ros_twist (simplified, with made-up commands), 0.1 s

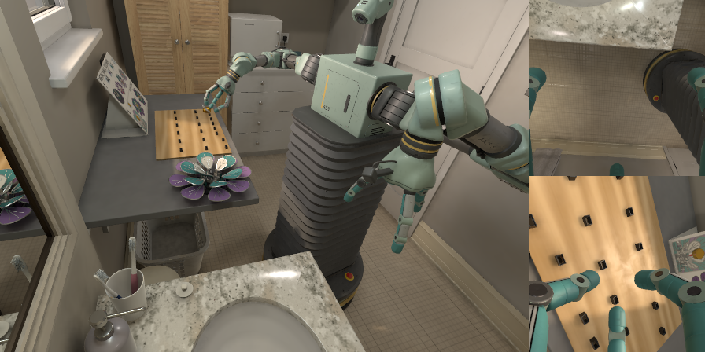R 391 -484 133, 65 7 -76, 46 -83 32, 41, tips 0 -28 147, 25 14 146, -24 14 147. L 372 476 276, 0 0 -100, 40 -91 0, 142, tips 0 82 147, 71 -41 147, -71 -41 147. Base. Camera 819 707 645, -44 -69 -58, -87 48 9

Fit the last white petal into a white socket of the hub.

right_twist: {linear: {x: -0.092, y: -0.265, z: -0.008}, angular: {x: 0.03, y: -0.21, z: -0.53}}
right_gripper: {position: 0.041}
right_thumb: {thumb_x: 0.000, thumb_y: 0.000, thumb_z: 0.000}
right_index: {index_x: 0.000, index_y: 0.000, index_z: 0.000}
right_middle: {middle_x: 0.000, middle_y: 0.000, middle_z: 0.000}
left_twist: {linear: {x: 0.000, y: 0.000, z: 0.000}, angular: {x: 0.00, y: 0.00, z: 0.00}}
left_gripper: {position: 0.142}
left_thumb: {thumb_x: 0.000, thumb_y: 0.000, thumb_z: 0.000}
left_index: {index_x: 0.000, index_y: 0.000, index_z: 0.000}
left_middle: {middle_x: 0.000, middle_y: 0.000, middle_z: 0.000}
cmd_vel: {linear: {x: 0.000, y: 0.000}, angular: {z: 0.00}}
